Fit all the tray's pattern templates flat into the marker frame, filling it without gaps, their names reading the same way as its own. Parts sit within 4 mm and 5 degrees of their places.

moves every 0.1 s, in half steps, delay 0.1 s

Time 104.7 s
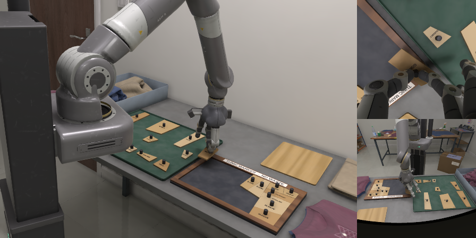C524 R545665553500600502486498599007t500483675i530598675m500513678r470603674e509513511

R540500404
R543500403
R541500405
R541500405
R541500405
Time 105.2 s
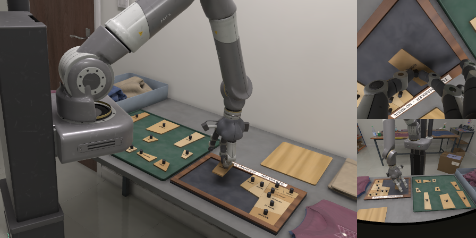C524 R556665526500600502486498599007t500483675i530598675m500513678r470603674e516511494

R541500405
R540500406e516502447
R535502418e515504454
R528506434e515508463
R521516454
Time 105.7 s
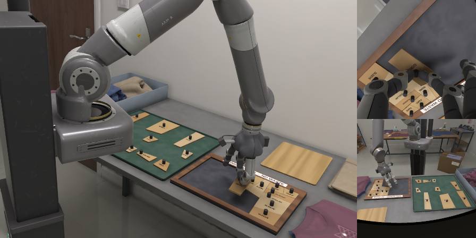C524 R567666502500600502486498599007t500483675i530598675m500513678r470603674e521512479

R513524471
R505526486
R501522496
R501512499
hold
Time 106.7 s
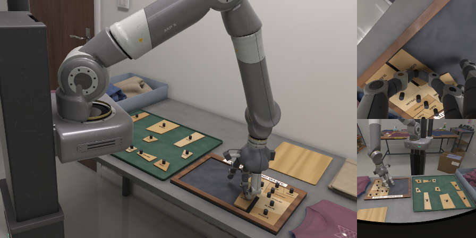C524 R569674496500600502486498599007t500483675i530598675m500513678r470603674e526517478

R508506494
R510502493
R509502490
hold
hold
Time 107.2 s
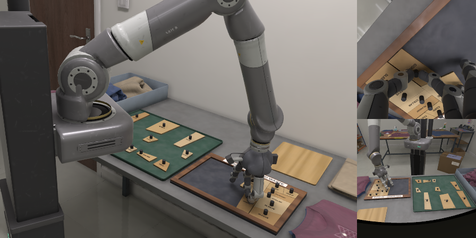C524 R572675494500600502486498599007t500483675i530598675m500514678r470603674e527519477

hold
Rt500506498m500491496r500503498
Rt500501500m500499500r500501500
Rt500498500m500501500
Rt500497500m500502500
Rt500496500m500503500r500501500
Rt500495500i500508496m500506500r500506496
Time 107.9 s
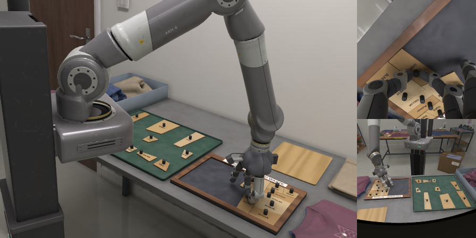C524 R572675494500600502486498599012t500481675i530598675m500516678r470603673e527519477

Rt500494500i500515491r500512492
Rt500494501i500514491r500516488
Rt500495501i500511492r500514490
Rt500496501i500511491r500507495
R501494499t500496501i500511491r500505496
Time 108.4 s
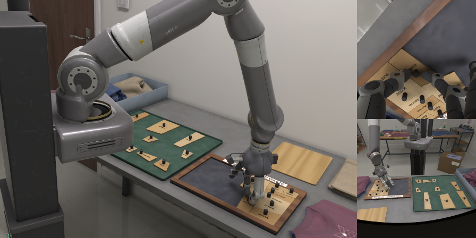C524 R572674494500600502486498599023t500475676i530613666m500521678r470616664e527519477

R501484499r500505495
R496474504t500502500r500505496
R491470510500502500500r500505496
R478474524500504500500t500504500i500501499
R461486537500508500500
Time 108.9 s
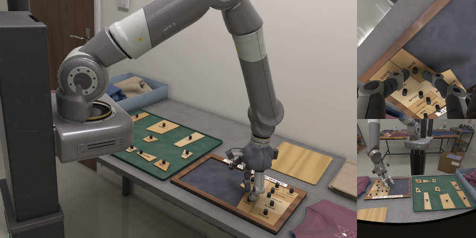C524 R571670495500600502487498599024t500474676i530624658m500521678r470621660e524515477

R444494555500512500500
R429498568500512500500r500501499
R422500575500510500500
R418500577500510500500
R418500577500512500500
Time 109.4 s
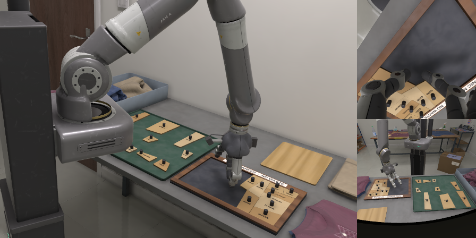C524 R552668513500600502497498600022t500476676i530624657m500521678r470625657e515508493

R418500577501512501500
R418500577501510501500
R420498576500510500500
R420500576500510500500
R420500578501510501500
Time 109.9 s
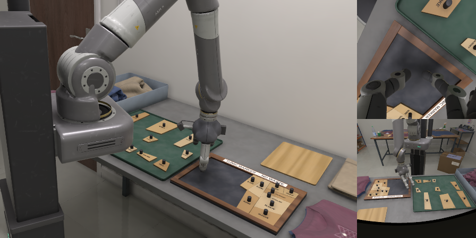C524 R530667534501600502508498600022t500476676i530624657m500521678r470625657e501506511

R421500577500512503500
R420500576500512500500
R418500577500510500500
R418500577500510500500
R421500577500510500500
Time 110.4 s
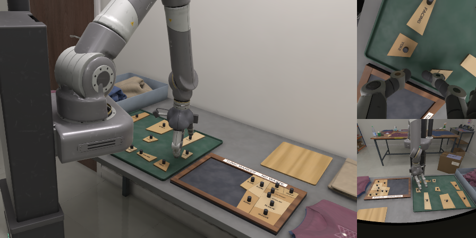C524 R509668553501600502518498598022t500476676i530624657m500521678r470625657e488506524

R420500576501510501500e427508547
R418500577501512501500e425510543
R418500577500512500500
R420498578500510500500
R421500577501510499500
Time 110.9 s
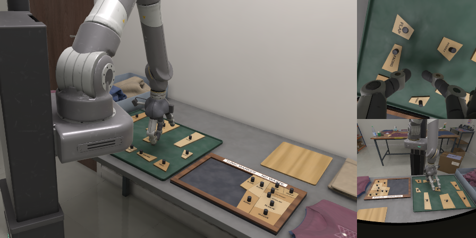C524 R485668576501600502530498595022t500476676i530624657m500521678r470625657e463510538

R420500576501510499500
R420500576501510501500
R420500576501512501500
R421500577500512500500
R418498577500510500500
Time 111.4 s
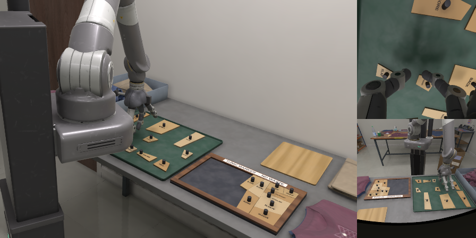C524 R465668595501600502539498592022t500476676i530624657m500521678r470625657e448515544

R420500576503510500500
R427504571503512500500
R436508561500512500500
R451512547500510500500
R469514531503506500500
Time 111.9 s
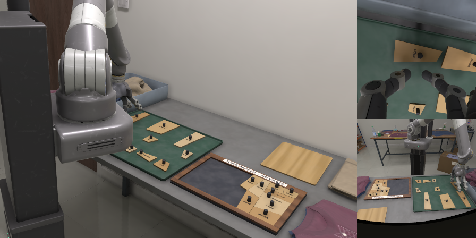C524 R442669617501600501550498586022t500476676i530624657m500522678r470625657e430527551

R485510516503504500500
hold
hold
R500498500
hold
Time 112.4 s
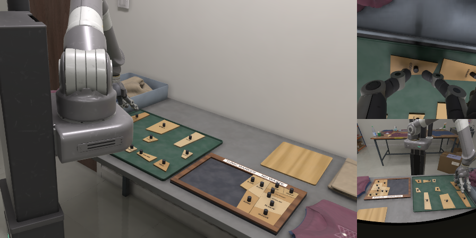C524 R439671620502600502553498585022t500476676i530624657m500522678r470625657e429529551

hold
R501514499
R501526499
R501526499
R499518499
R499508499
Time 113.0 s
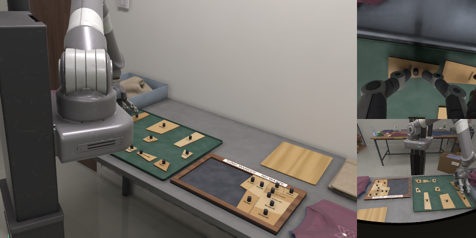C524 R439675620502600502553497585022t500476676i530624657m500522678r470625657e429532553

hold
hold
Rt500506500m500494500
hold
Rm500494500
Rt500506500m500494500
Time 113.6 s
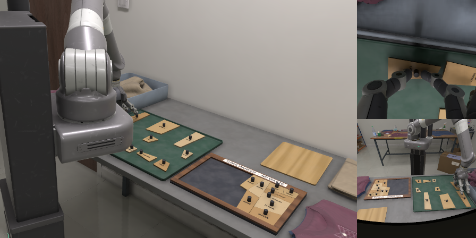C524 R439676620501600502553498585013t500481676i530624657m500517678r470625657e429533553

Rt500505500m500494500
Rt500503499i500499501m500495498r500499501
Rt500507496i500494505m500488494r500495504
Rt500511494i500493506m500481490r500493506
R501498499t500512495i500492506m500481491r500493506
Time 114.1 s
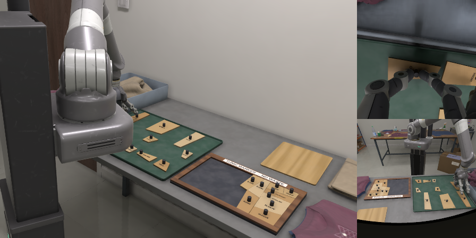C524 R439676620502600502553498585008t500483676i530621660m500514678r470622659e429533553

R501488499t500512495i500492506r500492506
R501476499i500492506r500492506
R503466497i500492505r500492506
R511464488i500492505r500492505
R524468476i500492505r500492505
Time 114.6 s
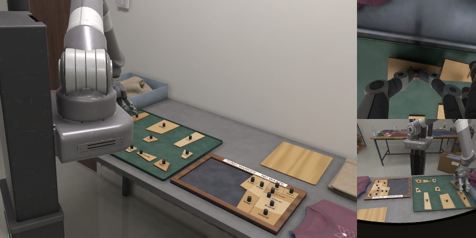C524 R439671619502600502553497585007t500483675i530611668m500514678r470612667e429529551

R544476459i500492505r500494504
R561482442i500492505r500494504
R571488435e540460480
R573496429i500496502r500499500e545466481
R575500428e549470482
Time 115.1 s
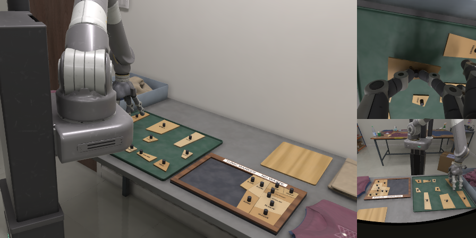C524 R452665607502600502553497585007t500483675i530599675m500514678r470602674e437518546

R576500426e553472481
R578498427i500499500r500497501e556476481
R576500426e557478479
R575500428i500498500r500496502e557480479
R575500428r500496502e559482478
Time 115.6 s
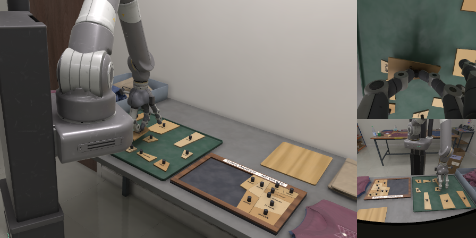C524 R475665585502600502553497585007t500483675i530596676m500514678r470599674e455509539

R575498428499502501500e561484475
R576500426
R578500427
R575500428
R575500428
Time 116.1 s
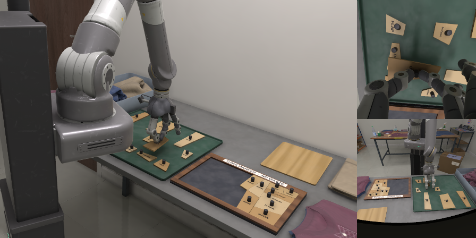C524 R497665565501600502553498585007t500483675i530594676m500514678r470596676e474505531

R576498426
R578498427
R575500428
R575500428
R575500428499500499500
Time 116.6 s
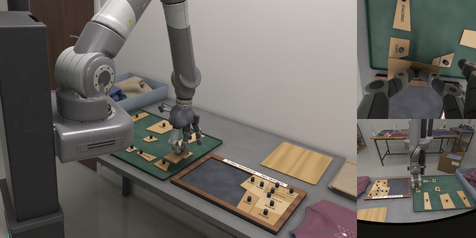C524 R516665547501600502553498585007t500483675i530594676m500514678r470596676e488504521

R575500428
R575500428
R576500429
R576500429
R575500428
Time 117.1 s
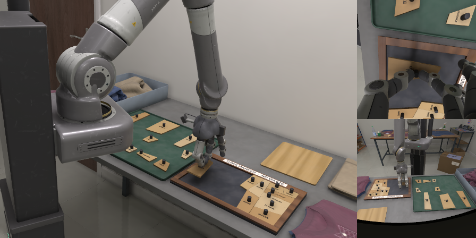C524 R539665525501600502553498585007t500483675i530594676m500514678r470596676e505505505

R575498428
R569500433
R560504444
R545512457
R529520472
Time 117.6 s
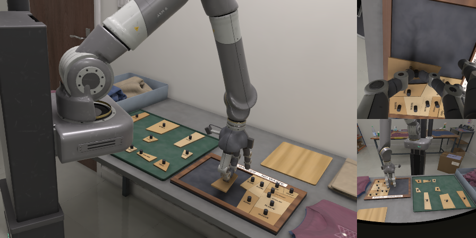C524 R558666507501600502553498585007t500483675i530594676m500514678r470596676e515509492

R515524484
R508524494
R501518499
R500508500
hold
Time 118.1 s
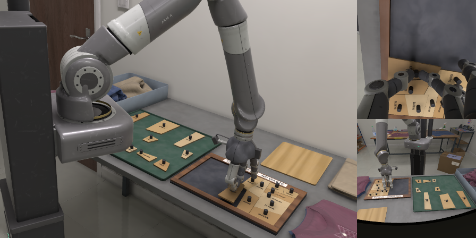C524 R561671504501600501553498585007t500483675i530594676m500514678r470596676e519513492

hold
hold
R500502500499498501500e500504506
R500506500500496503500e503506506
R500510500
R501510499
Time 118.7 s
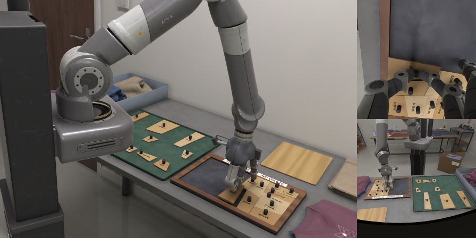C524 R561672504500600501552499586007t500483675i530594676m500514678r470596676e520514493

R503510497
R507510495
R511508491
R511506488
R505504491
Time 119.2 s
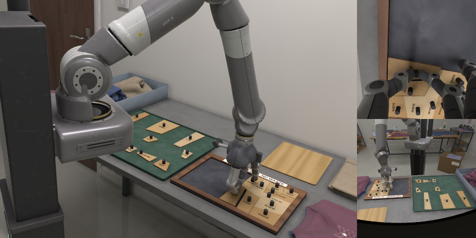C524 R562674503501600503551497586007t500483675i530594676m500514678r470598675e522516490

hold
R500500500
hold
hold
hold
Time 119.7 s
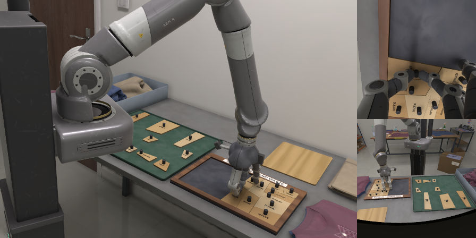C524 R563675502500600502552499586007t500483675i530594676m500514678r470596676e522516491

Rt500506498m500490496
Rt500501500m500499500
Rt500498500m500501500
Rt500497500m500502500
Rt500496500m500503500
Rt500495500i500509496m500506500r500508496
Rt500494500i500516492r500517490
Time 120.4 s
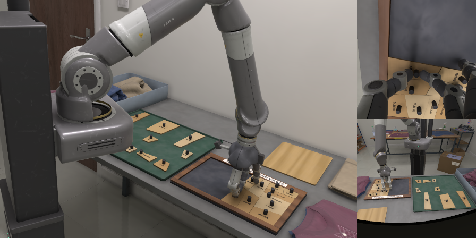C524 R563674502500600502552499586013t500481676i530594676m500517678r470596676e522516491

Rt500494500i500517491m500503500r500522486
Ri500516489
Rt500497500i500515489r500512491
R500494500i500511491r500507494
R500482500r500505496
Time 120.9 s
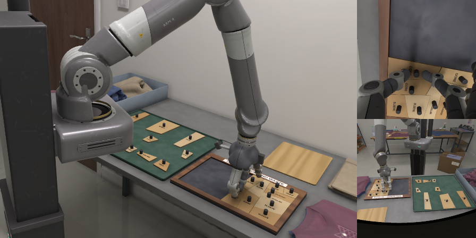C524 R563674502500600502552499586024t500474676i530620661m500521678r470620661e522516491

R496474504t500502500i500503497r500503497
R489470509500496500500t500503500
R474474517500492500500
R456486530500488500500r500504496
R437496545500484500500r500505496
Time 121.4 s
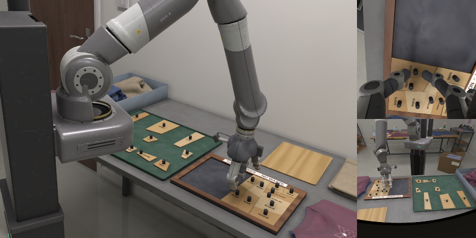C524 R560668504500600502549498587023t500475676i530624657m500521678r470620661e517511491

R422498558500484500500
R414500564500484500500
R411500565500484500500
R411500565500484500500
R411500565500484500500
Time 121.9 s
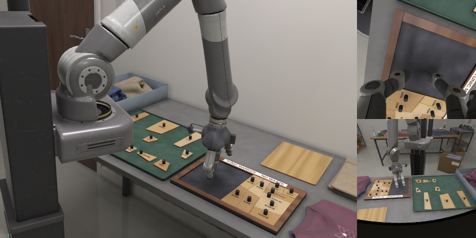C524 R536668521501600502534498594022t500476676i530624657m500521678r470625657e505505505

R411500565500484500500
R411500565499484501500
R411500565500484503500
R411500565501484501500
R412500563500484500500
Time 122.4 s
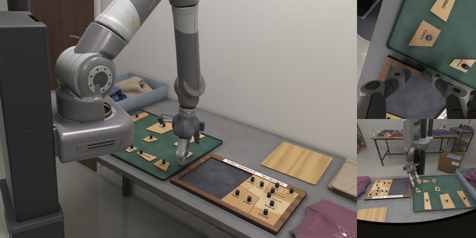C524 R511668539500600502519498598022t500476676i530624657m500521678r470625657e490504519

R411500565500484500500
R411500565501484501500
R412500563501482501500
R411500565500482500500
R409500566500484500500
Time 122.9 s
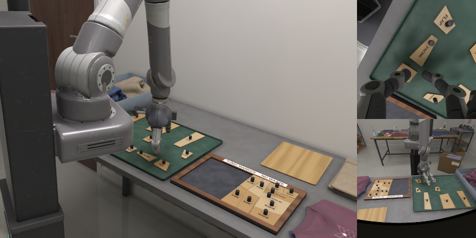C524 R489668555500600502505498600022t500476676i530624657m500521678r470625657e476504528

R416502559501484501500
R431508551501484501500
R448512539501486501500
R464514527500488500500
R481510515500492500500
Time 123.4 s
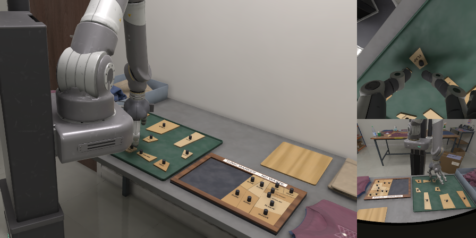C524 R468669570500600502490498599022t500476676i530624657m500521678r470625657e460507537

hold
hold
hold
hold
R499514499
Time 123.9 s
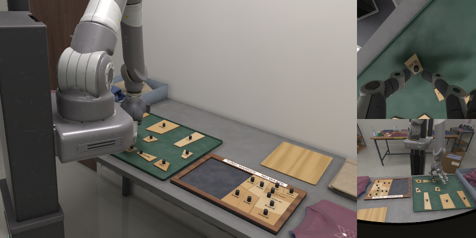C524 R466671572500600502486498599022t500476676i530624657m500521678r470625657e459508538

R497526500503500500500
R499526501
R500516500
R501508499
hold
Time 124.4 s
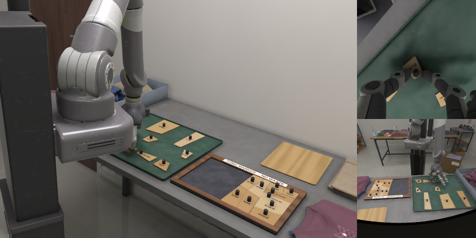C524 R465676572500600503486497599022t500476675i530624657m500521678r470625657e460512541

hold
hold
hold
Rt500500501
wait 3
Rt500505500m500494500
hold
Rt500505500m500494500
Rt500505500m500494500
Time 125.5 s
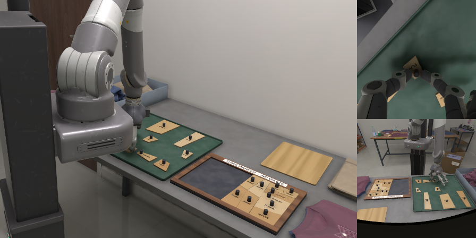C524 R466676572500600503486497599015t500479676i530624657m500517678r470625657e460512541

Rt500505500m500499500
Rt500501500m500497499
Rt500505498i500497503m500490496r500498502
Rt500509496i500494505m500482492r500494505
R500500500t500512495i500493506m500479491r500492506
R500490500i500492506r500493506
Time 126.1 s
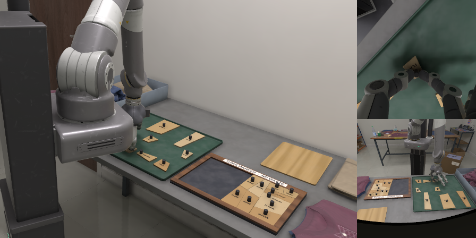C524 R466676572500600503486497599007t500483676i530619661m500514678r470619661e460512541

R500480500t500512495i500492506r500492506
R503470497i500492506r500492506
R508466491i500492505r500492506
R523466481i500492505r500492505e503472473
R538474467i500492505e519476471
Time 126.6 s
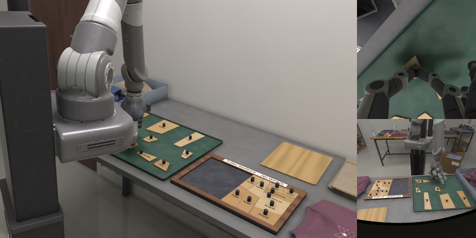C524 R467669571500600503486497599007t500483676i530609669m500514678r470610669e460507537

R557482452i500492505r500497502
R572490439i500492504r500496502
R578496433
R578500433497500500500i500496502r500497501
R581500433i500497501r500497501
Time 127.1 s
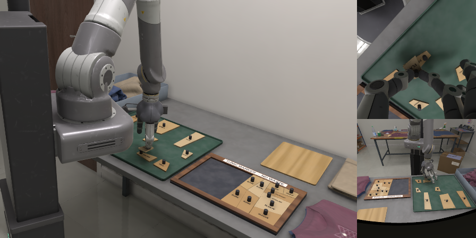C524 R485665556499600503486497599007t500483676i530597675m500514678r470602673e472502528

R581500433i500497501r500496502
R579500434r500495502
R578500433
R579500432r500496501
R579500432
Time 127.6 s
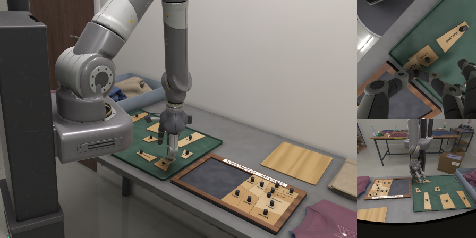C524 R509665535499600502486498599007t500483676i530594676m500514678r470595676e493501512

R581500433
R579500434
R578500433
R578500433
R579500434
